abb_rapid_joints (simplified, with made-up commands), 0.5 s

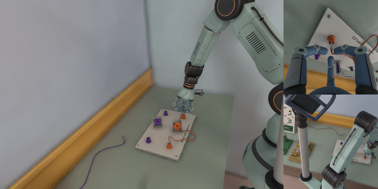R joints 5 30 118 35 23 -158, 442 12 865, 12 21 -97, -52 85 12, 19, tips 0 -17 132, 15 9 133, -16 9 133. Torso joints 283. Base. Camera -137 689 1460, 72 -51 -47, -62 -78 -10
MoveAbsJ [5.2,29.5,117.7,34.8,23.3,-158.0], v10, fine, tool0;
g_MoveTo 19.4;
Set_thumb [0.0,-17.2,132.4];
Set_index [15.3,8.8,132.9];
Set_middle [-15.7,9.3,132.7];
Set_torso [282.8];
Set_base [0.0,0.0,0.0];

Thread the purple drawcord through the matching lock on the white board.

MoveAbsJ [-5.1,26.5,114.1,22.4,24.5,-123.4], v200, fine, tool0;
g_MoveTo 19.1;
Set_thumb [0.0,-17.1,132.3];
Set_index [15.2,8.6,133.0];
Set_middle [-15.4,9.2,132.3];
Set_base [0.0,0.1,0.0];
